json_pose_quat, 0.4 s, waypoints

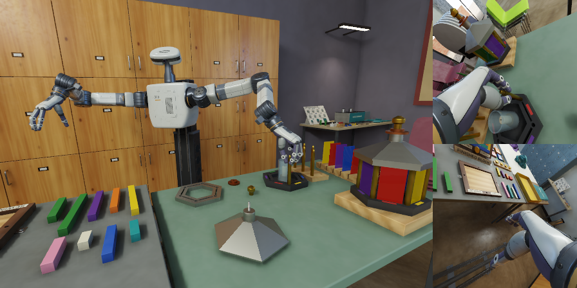R 601 -271 283, 0 0 -100, 100 0 0, 96, tips 15 -12 123, 21 106 124, 4 106 125, -13 107 122, -28 104 102. L 359 724 124, 0 2 -100, -26 -96 -2, 6, tips 15 -35 124, 24 -55 125, 6 -58 125, -10 -43 58, -21 -41 52. Base. Camera 1184 739 368, -91 -36 -21, -36 93 -4
{"right": {"position": [0.601, -0.271, 0.283], "rotation": [0.000, -0.707, -0.707, 0.000], "gripper": 0.096, "thumb": [0.015, -0.012, 0.123], "index": [0.021, 0.106, 0.124], "middle": [0.004, 0.106, 0.125], "ring": [-0.013, 0.107, 0.122], "little": [-0.028, 0.104, 0.102]}, "left": {"position": [0.359, 0.724, 0.124], "rotation": [0.011, -0.991, 0.134, 0.000], "gripper": 0.006, "thumb": [0.015, -0.035, 0.124], "index": [0.024, -0.055, 0.125], "middle": [0.006, -0.058, 0.125], "ring": [-0.010, -0.043, 0.058], "little": [-0.021, -0.041, 0.052]}, "base": [0.000, 0.000, 0.000]}

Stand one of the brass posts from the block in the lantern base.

{"right": {"position": [0.601, -0.270, 0.283]}, "left": {"gripper": 0.028, "thumb": [0.015, -0.024, 0.124], "index": [0.024, -0.069, 0.125], "middle": [0.006, -0.070, 0.126], "ring": [-0.010, -0.041, 0.060], "little": [-0.022, -0.040, 0.054]}}
